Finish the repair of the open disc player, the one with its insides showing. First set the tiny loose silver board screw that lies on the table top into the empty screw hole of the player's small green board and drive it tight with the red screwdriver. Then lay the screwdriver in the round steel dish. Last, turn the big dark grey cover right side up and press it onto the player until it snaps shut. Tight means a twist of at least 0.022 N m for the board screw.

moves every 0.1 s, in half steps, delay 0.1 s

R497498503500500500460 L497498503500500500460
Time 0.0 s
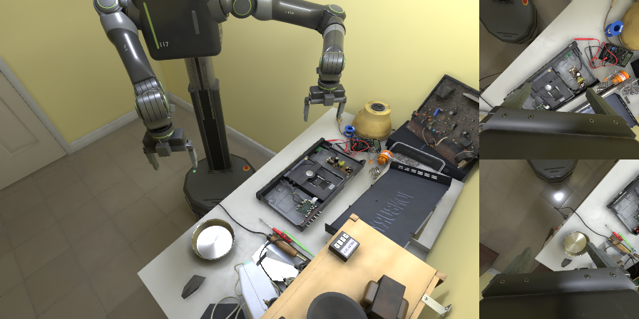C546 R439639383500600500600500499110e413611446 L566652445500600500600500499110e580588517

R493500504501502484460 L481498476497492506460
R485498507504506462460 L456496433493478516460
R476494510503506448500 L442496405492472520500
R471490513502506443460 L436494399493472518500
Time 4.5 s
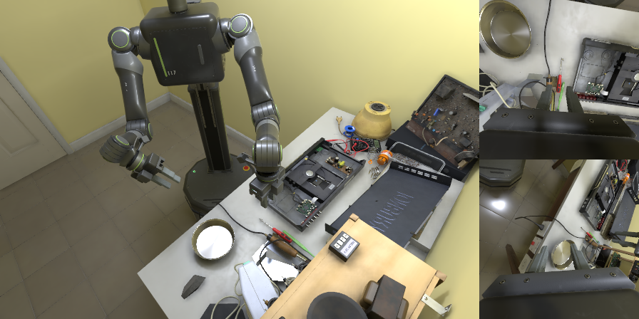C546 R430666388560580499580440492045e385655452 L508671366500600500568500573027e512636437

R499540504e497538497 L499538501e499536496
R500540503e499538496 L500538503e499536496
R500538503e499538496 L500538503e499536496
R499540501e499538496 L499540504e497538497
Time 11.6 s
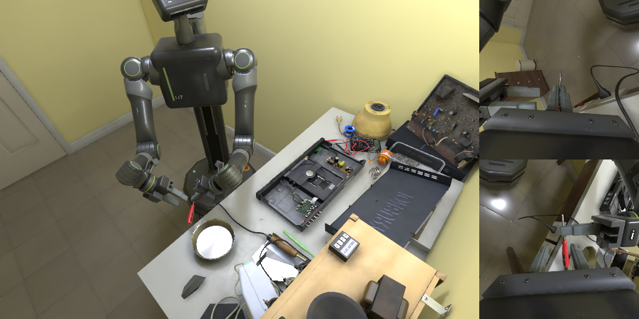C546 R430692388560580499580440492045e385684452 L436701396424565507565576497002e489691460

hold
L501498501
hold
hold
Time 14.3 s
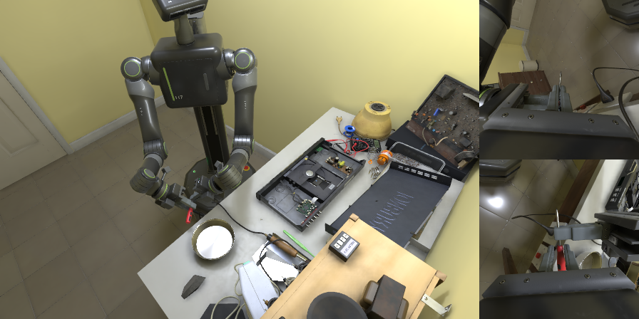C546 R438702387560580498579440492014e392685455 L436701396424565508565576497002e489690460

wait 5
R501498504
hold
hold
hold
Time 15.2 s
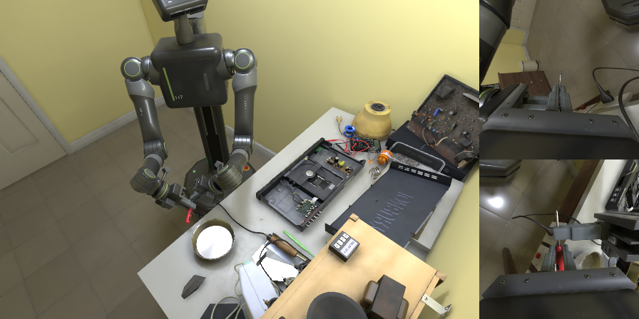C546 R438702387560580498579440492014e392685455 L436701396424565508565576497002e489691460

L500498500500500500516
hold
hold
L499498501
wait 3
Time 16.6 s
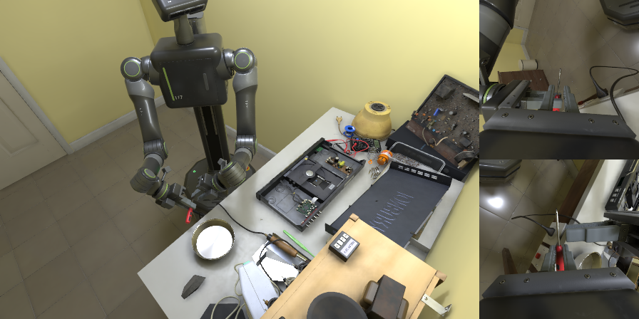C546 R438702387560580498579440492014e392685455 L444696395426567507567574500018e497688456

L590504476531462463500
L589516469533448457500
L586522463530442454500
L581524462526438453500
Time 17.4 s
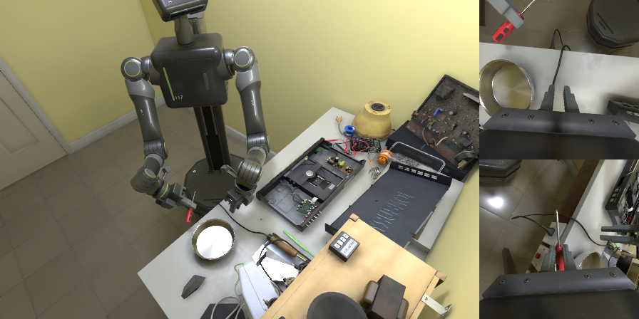C546 R438702387560580498579440492014e392685455 L482703380476597500557514581018e505679446

L583510477505430457500
L579506482504434462500
L548502491501458476500
L516498498
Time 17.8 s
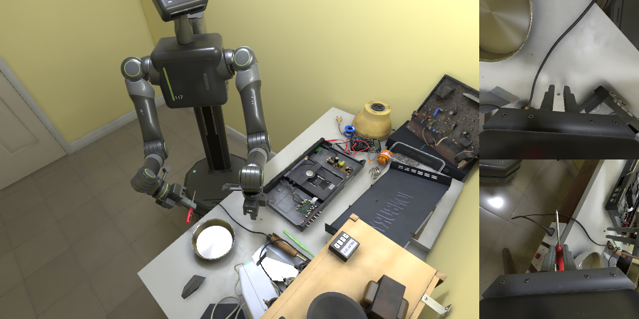C546 R438702387560580498579440492014e392685455 L500705376505600500513499599018e506676444

hold
hold
hold
hold
L497500503
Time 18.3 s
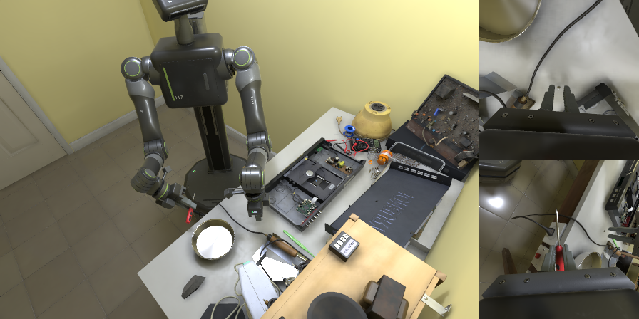C546 R438702387560580498579440492014e392685455 L501705375507600500510500599018e506676444

hold
hold
hold
L499498501
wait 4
L497508503
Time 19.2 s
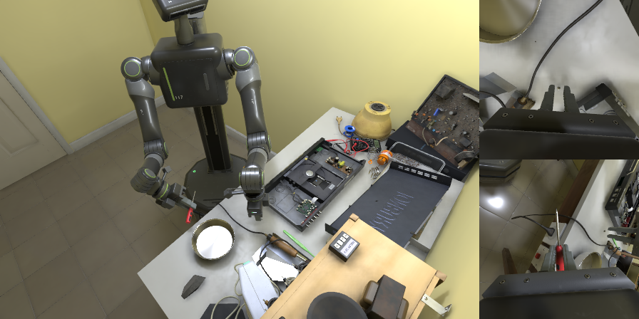C546 R438702387560580498579440492014e392685455 L500705375507600500511500599018e506676444

L497520503
L499520501
L499514501
L500510503
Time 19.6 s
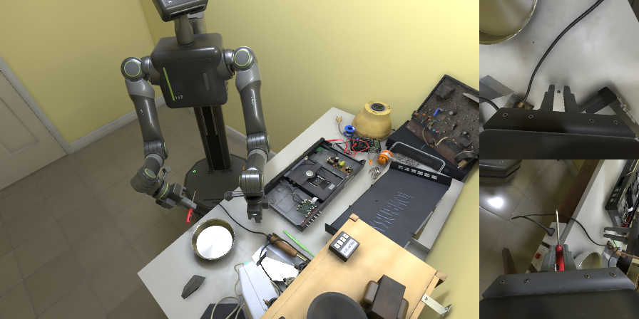C546 R438702387560580498579440492014e392685455 L500709375507600500511500599018e505677445

L500506503
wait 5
L500498503
hold
hold
hold
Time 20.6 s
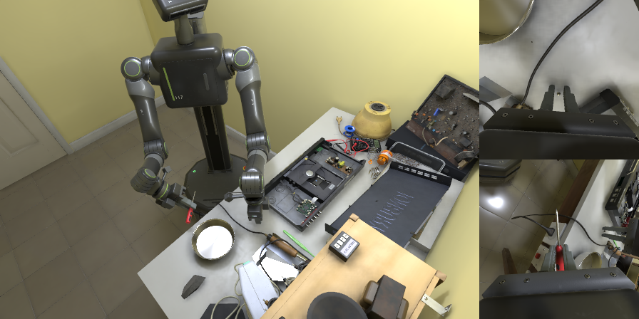C546 R438702387560580498579440492014e392685455 L500710376507600500511500599018e505678445

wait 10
L500498503
hold
L501498501
hold
hold
hold
hold
hold
hold
hold
hold
hold
L497498503
hold
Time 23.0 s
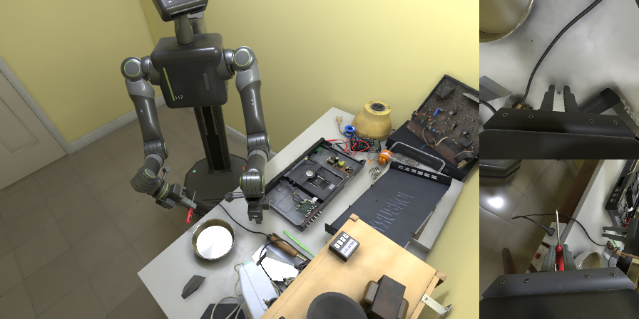C546 R438702387560580498579440492014e392685455 L500710375507600500511500599018e505678445

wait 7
L500496503500500500497
hold
L499498501
hold
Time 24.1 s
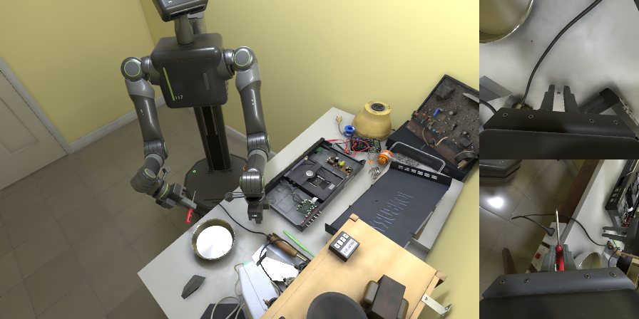C546 R438702387560580498579440492014e392685455 L500710376507600500511500599018e505678445

L499498501499500499497
hold
L499498504500500500497
hold
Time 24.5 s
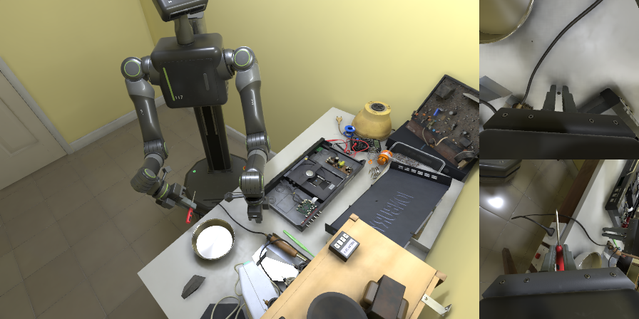C546 R438702387560580498579440492014e392685455 L500710375507600499511500599008e505678445

L500498503500500500497
hold
hold
L499498501
hold
L499498501500500500507
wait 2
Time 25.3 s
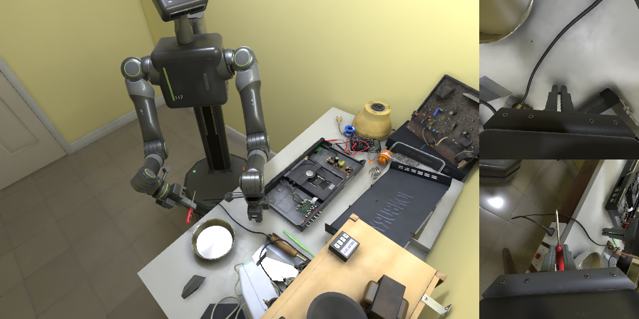C546 R438702387560580498579440492014e392685455 L500710375507600500511500599006e505678445

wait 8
L500470500487500499500
L500442494476504499500
L505438489479516493500
L510450481488532486500
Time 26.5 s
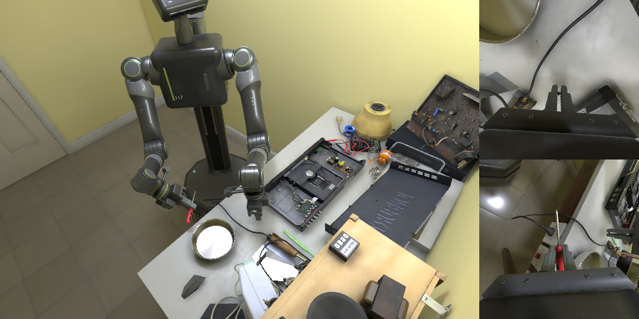C546 R438702387560580498579440492014e392685455 L501702374508599488514511598006e506679446

L515462473502550477500
L519470469514562471500
L519472471521566467500
L519472477525568466500
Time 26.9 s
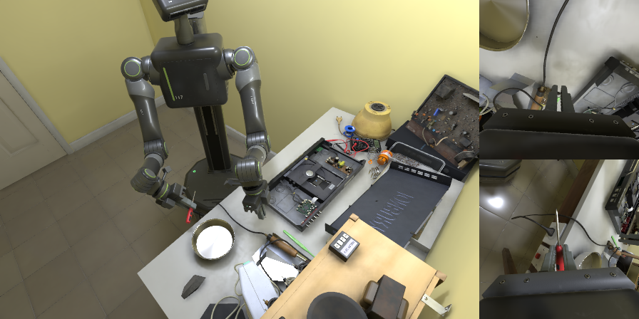C546 R438702387560580498579440492014e392685455 L504696369518597486547504588006e504674442

L518474481531568466500
L517476486535564467500
L517476491539562468500
L517478497543562470500
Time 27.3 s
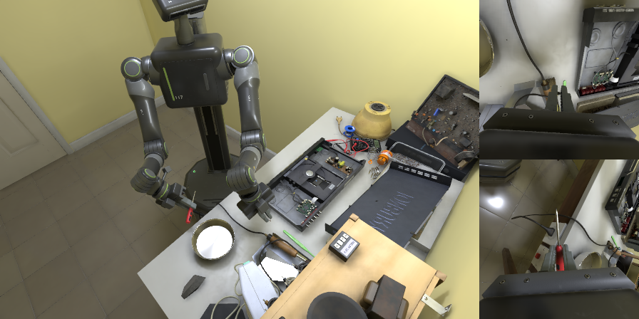C546 R438702387560580498579440492014e392685455 L509690364540592496582466546006e498663434

L517482503548560474500
L517486505552556475500
L517492511555554478500
L519496515559552482500
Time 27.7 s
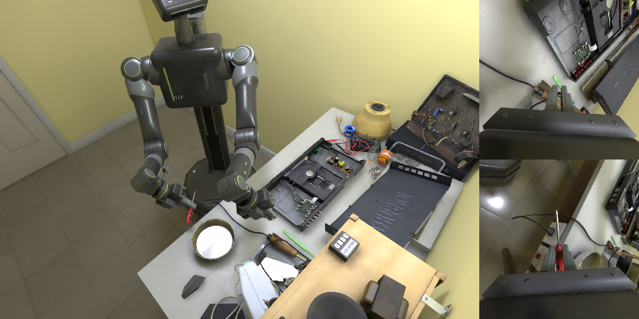C546 R438702387560580498579440492014e392685455 L513687364558581508581443490006e493657430

L522500521562548488500
L523508525565544490500
L526516531566542495500
L526522536569540500500
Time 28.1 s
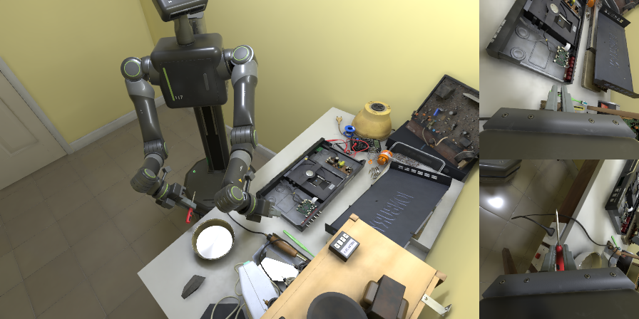C546 R438702387560580498579440492014e392685455 L517688367569570520566452442006e491654429

L532530545572536506500
L532532548568530507500
L520522534543516505500
hold
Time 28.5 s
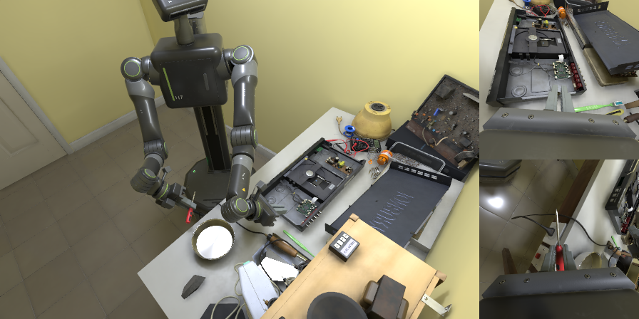C546 R438702387560580498579440492014e392685455 L524694375574558535546494411006e492654429

hold
hold
hold
hold
L500496508500502500500
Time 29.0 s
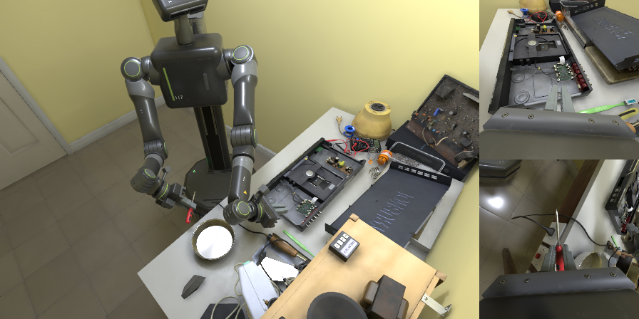C546 R438702387560580498579440492014e392685455 L524695376574556537545500410006e492653428

hold
L500498506500500500500
L499496504
hold
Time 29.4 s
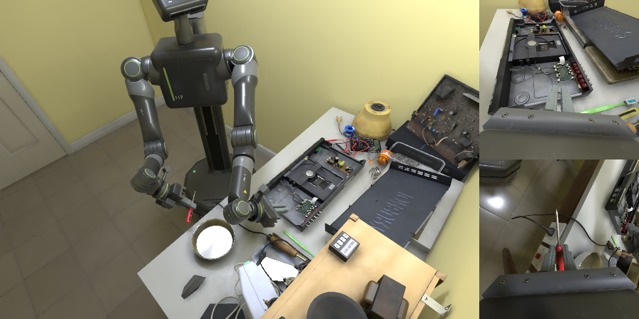C546 R438702387560580498579440492014e392685455 L525696376574556536544500410006e492654429

R499496501 L500494508
R500486503e499486496 L500484508e499482496
R500478503e499478499 L502478507e497468494
R500482503e499480499 L500480506e497468494
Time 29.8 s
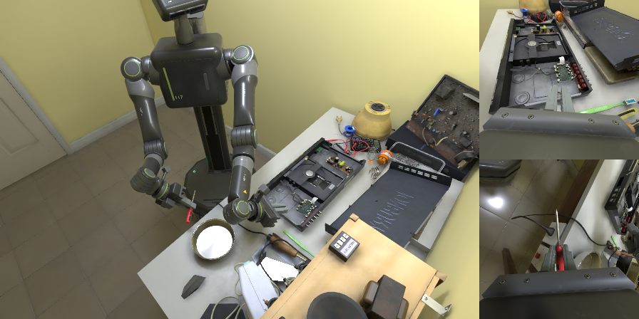C546 R438700387560580498579440492014e392683455 L524694376574556537544500410006e492651429

R499492501 L500490508e499482496
R499498501 Le497490497
hold
hold
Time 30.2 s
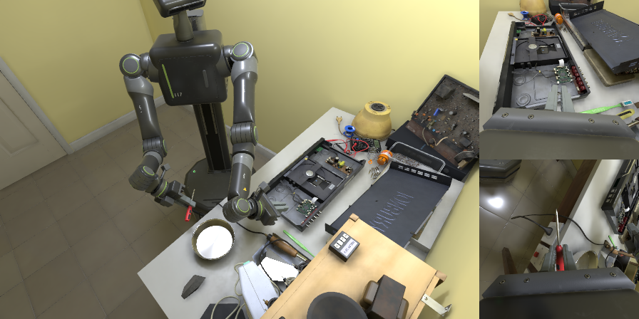C546 R438699387560580498579440492014e392682455 L525692376574556537544500410006e492650429

hold
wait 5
L517506517501500499500
L534516525501500496500
L543522528503500494500
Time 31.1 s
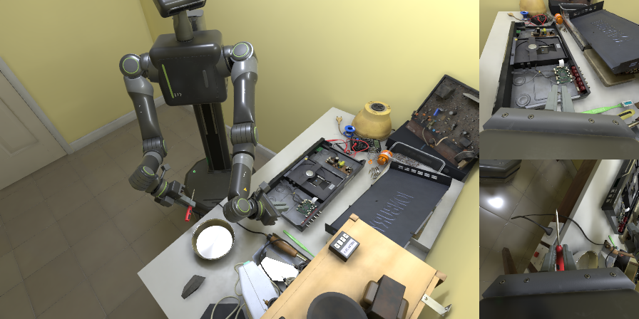C546 R438699387560580498579440492014e392682455 L527694378575555537544500410006e494655431

L541520526503500494500
L534518522501500496500
L529516519501500496500
L521512515
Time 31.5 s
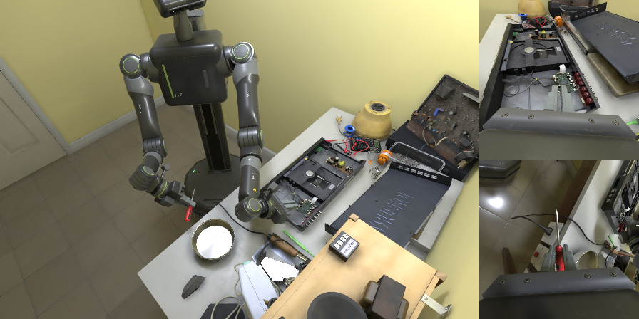C546 R438699387560580498579440492014e392682455 L536699382576552538544500410006e499661435

L516510512
hold
hold
L499496504
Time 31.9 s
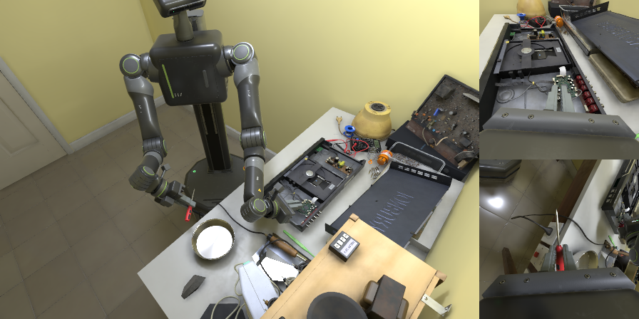C546 R438699387560580498579440492014e392682455 L539701384577551538544500410006e500663436

hold
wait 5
L497502503
L496506501
L497506503
